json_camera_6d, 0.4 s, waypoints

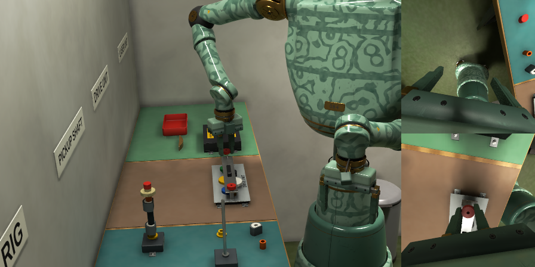R 87 59 1793, 5 93 37, 92 -19 33, 27. L 361 192 1291, 6 92 38, -82 -17 54, 110. Base. Camera 808, -6 -92 -38
{"right": {"position": [0.087, 0.059, 1.793], "rotation": [-0.380, -0.328, 0.865, 0.924, -0.190, 0.333], "gripper": 0.027}, "left": {"position": [0.361, 0.192, 1.291], "rotation": [-0.567, 0.340, -0.751, -0.822, -0.171, 0.543], "gripper": 0.110}, "base": [0.000, 0.000, 0.000]}

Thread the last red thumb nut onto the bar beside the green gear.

{"right": {"position": [0.088, 0.061, 1.793], "rotation": [-0.380, -0.328, 0.865, 0.923, -0.190, 0.334], "gripper": 0.001}, "left": {"position": [0.361, 0.192, 1.291], "rotation": [-0.567, 0.340, -0.751, -0.822, -0.171, 0.543], "gripper": 0.110}, "base": [0.000, 0.000, 0.000]}
